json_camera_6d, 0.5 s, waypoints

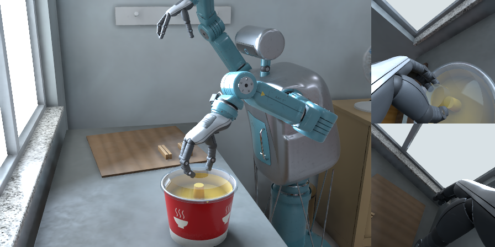R -35 -336 1516, 0 95 30, -98 6 -19, 96, tips 15 -12 123, 21 106 124, 4 106 125. L 33 109 962, -1 96 29, 80 -17 58, 39, tips 14 -19 124, 24 -73 125, 6 -74 125. Base. Camera 574, 0 -95 -31
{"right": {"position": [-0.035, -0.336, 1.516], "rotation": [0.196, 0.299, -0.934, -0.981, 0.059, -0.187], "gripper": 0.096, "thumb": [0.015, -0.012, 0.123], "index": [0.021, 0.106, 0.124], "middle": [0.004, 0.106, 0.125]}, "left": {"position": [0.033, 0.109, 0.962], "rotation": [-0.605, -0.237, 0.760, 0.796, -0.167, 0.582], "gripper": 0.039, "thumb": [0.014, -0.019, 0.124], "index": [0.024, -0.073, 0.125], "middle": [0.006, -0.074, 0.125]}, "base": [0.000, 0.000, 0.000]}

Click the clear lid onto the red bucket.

{"right": {"position": [-0.036, -0.335, 1.514], "rotation": [0.196, 0.301, -0.933, -0.981, 0.061, -0.186], "gripper": 0.096, "thumb": [0.015, -0.012, 0.123], "index": [0.021, 0.106, 0.124], "middle": [0.004, 0.106, 0.125]}, "left": {"position": [0.033, 0.104, 0.959], "rotation": [-0.606, -0.231, 0.762, 0.796, -0.175, 0.580], "gripper": 0.025, "thumb": [0.017, -0.029, 0.123], "index": [0.024, -0.068, 0.124], "middle": [0.007, -0.068, 0.124]}, "base": [0.000, 0.000, 0.000]}
